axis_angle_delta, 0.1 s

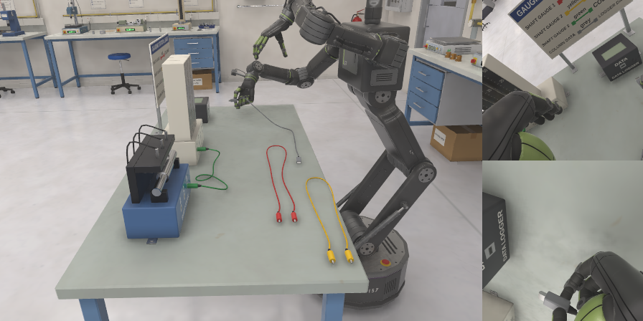R 562 -172 964, 53 85 -3, 0 -3 -100, 2, tips 19 34 107, 18 56 108, 7 45 63, -10 43 56, -22 42 51. L 427 -11 1188, 0 0 -100, -100 0 0, 96, tips 15 12 123, 21 -106 124, 4 -106 125, -13 -107 122, -28 -104 102. Base. Camera 715 1538 1446, -9 -91 -41, -99 11 -3

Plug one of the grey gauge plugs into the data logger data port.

right position: 3.9 0.5 -1.2; rotation: 0.72 -0.10 -0.68 0.7; gripper: 0.0; thumb: 0.1 1.3 -0.6; index: 0.3 -1.3 -0.8; middle: 0.0 0.0 0.0; ring: 0.0 -0.1 0.1; little: 0.0 0.0 0.0
left position: 0.0 0.0 0.0
base: 0.0 0.0 0.0
